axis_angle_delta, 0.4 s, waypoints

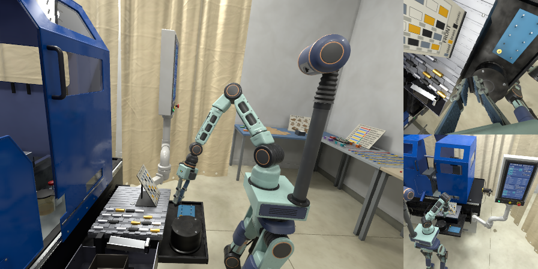R 446 -31 903, 24 25 -94, -65 -68 -35, 16. Base. Camera 375 886 1514, -2 -96 -26, -100 0 9

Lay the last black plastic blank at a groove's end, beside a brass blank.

position: 3.6 4.5 1.1; rotation: -0.56 -0.59 0.58 26.2; gripper: 0.0
base: 0.0 0.0 0.0
